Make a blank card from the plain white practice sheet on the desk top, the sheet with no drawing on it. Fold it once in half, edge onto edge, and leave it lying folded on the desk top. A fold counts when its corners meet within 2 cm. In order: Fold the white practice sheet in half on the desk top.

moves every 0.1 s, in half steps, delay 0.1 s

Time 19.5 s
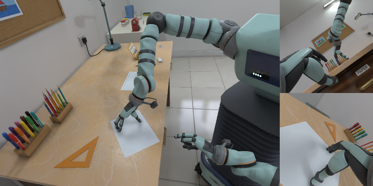C538 R471636368498600500410498457081t513490603i518589604m503590605e513550437 L523636342423548541549587491035t513493604i512428605m505463562e618618271

R518504516500468500500 L508496543
R518504516500468498500m501499501 L508498543e484512518
R518504516500466498500 L510498543e484510520
R518504514500466500500 L510498543
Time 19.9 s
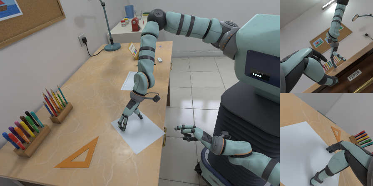C538 R475636371498600499422498438081t513490603i518589604m503591605e514548442 L525636352423548542549587490035t513493604i512428605m505463562e615621275

R520504514500468500500 L510496543
R522504514500466498500m500497501 L510496543
R522504514500466498500e504488496 L510498543
R522506514502468498500t499498499e503488494 L510500541
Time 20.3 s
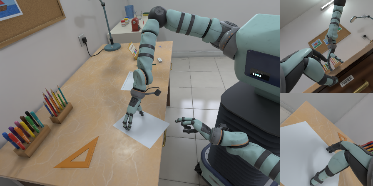C538 R478636373499600499440498420081t513490603i518589604m503591605e515546445 L527636361423548542549587490035t513493604i512428605m505463562e613625280

R522506514502468498500e502496500 L507498533
R521506512500466500500m501496501e498522524 L504496524
R523504510500466500500m502494501e496540541 L503496512
R526504513502468498500e500540536
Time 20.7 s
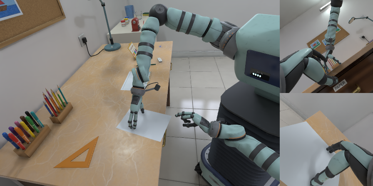C538 R481636376498600498461498408081t512489603i518589604m502592605e516546448 L528636369423548542549587490035t513493604i512428605m505463562e611627285

R521504512502474498500m502495501e500524520
R517502506502480498500e501514506
R512496503502488498500t501501500m502494502e500504500
R508486501e502496500
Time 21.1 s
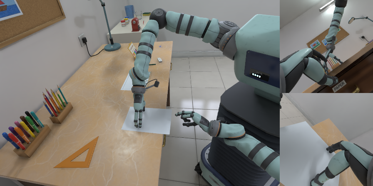C538 R485636378499600498479498402081t512488602i518589604m503591605e517551454 L528636369423548542549587490035t513493604i512428605m505463562e611628285

R506460501t501501501e508480499
R506438501m499502500e513468505
R509442509m499504499e515472512
R514454523502500502500e519484528
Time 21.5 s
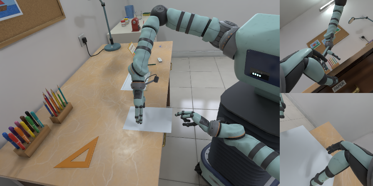C538 R486629378500600498481498402081t513489603i518589604m505586606e519546456 L528636369423548542549587490035t513493604i512428605m505463562e611627285

R525462544504502504500m499502499
R533468565507502505500
R540474578509502505500
R545478586511502505500
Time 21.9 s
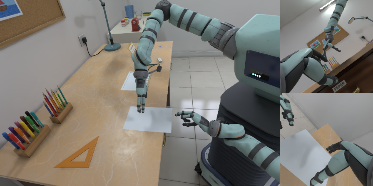C538 R490621387497600501480500402081t513489603i518589604m503589605e526545468 L528636369423548542549587490035t513493604i512428605m505463562e611628285

R547484590511502505500e566568592
R545488590509504505500 L502498500
R545492590511504505500
R543494584511502505500
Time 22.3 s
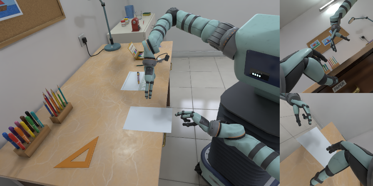C538 R499617407492599507478505403081t513490603i518589604m503590605e541560489 L528636369423548542549587490035t513493604i512428605m505463562e611627285

R528496553
hold
R502498502
hold
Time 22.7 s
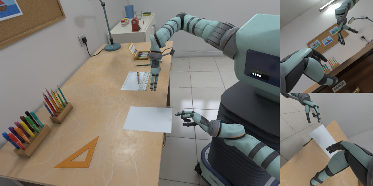C538 R505617418490599511477508403081t513490603i518589604m503590605e553568497 L528636369423548542549587490035t513493604i512428605m505463562e611628285

hold
hold
R504496500
L504498498
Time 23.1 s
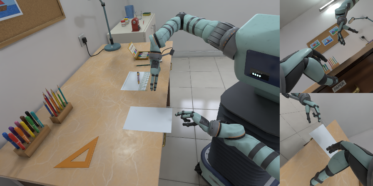C538 R505617418491599511477509403081t513490603i518589604m503590605e553568497 L528636369423548542549587490035t513493604i512428605m505463562e611628285

hold
hold
hold
L483500508t500494500i500506500
L465502514500498500500t500488500i500512500e470496523
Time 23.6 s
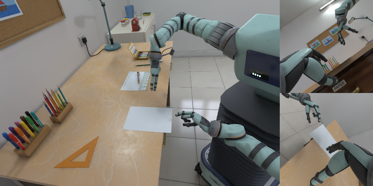C538 R505617418491599512477509403081t513490603i518589604m503590605e553567497 L528636369423548542549587490035t513493604i512428605m505463562e611628285

L463500514t500488500i500512500
L469498511t500489500i500512500
R504496500 L475498507t500492500i500505500
L478496504t500497500i500505500
